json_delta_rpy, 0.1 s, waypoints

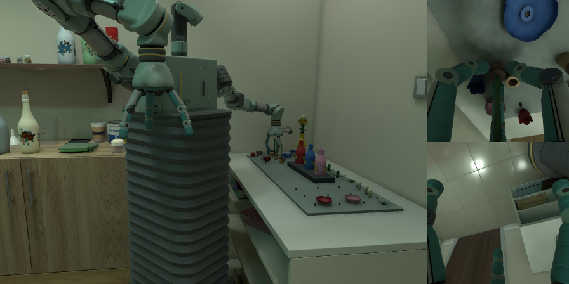R 388 -426 342, 0 0 -100, 0 100 0, 142, tips 0 -82 147, 71 41 147, -71 41 147. L 12 781 44, 0 0 -100, 87 -50 0, 28, tips 0 22 147, 20 -11 147, -20 -11 147. Base. Camera 973 -897 451, -64 74 -19, 76 65 1

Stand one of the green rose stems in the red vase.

{"right": {"position": {"x": -0.1, "y": -0.2, "z": -0.1}, "rotation": {"roll": 0.1, "pitch": -0.1, "yaw": 0.0}}, "left": {"position": {"x": -0.1, "y": 0.3, "z": 0.5}, "rotation": {"roll": 0.2, "pitch": 0.0, "yaw": 0.0}, "grip": 0.16, "thumb": {"thumb_x": 0.0, "thumb_y": -3.0, "thumb_z": 0.0}, "index": {"index_x": -2.0, "index_y": 1.3, "index_z": -0.2}, "middle": {"middle_x": 2.0, "middle_y": 1.3, "middle_z": -0.2}}, "base": {"forward": 0.0, "left": -0.1, "turn_left": 0.0}}
